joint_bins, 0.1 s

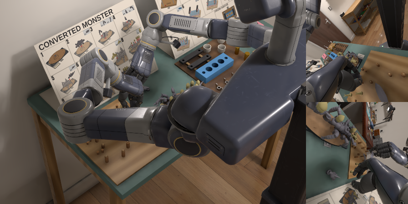R joints 11 65 -72 31 109 -78 -145, 594 -23 70, 36 40 -84, -79 61 -4, 12, tips 15 33 124, 24 61 125, 6 60 125, -10 40 66, -21 40 59. L joints 28 77 -99 66 118 -74 -92, 476 80 106, 2 2 -100, 53 85 3, 2, tips 16 -34 124, 16 -58 126, 6 -45 63, -10 -43 56, -22 -41 51. Torso joints 648. Base. Camera -402 787 1345, 50 -46 -73, -66 -75 1

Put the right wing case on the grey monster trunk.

128 128 128 128 128 128 128 32 128 128 128 128 128 128 128 128 128 128 128 128 128 128 128 120 129 129 131 128 137 139 0 128 128 128 128 128 128 128 128 128 128 128 128 128 128 128 127 128 128 128
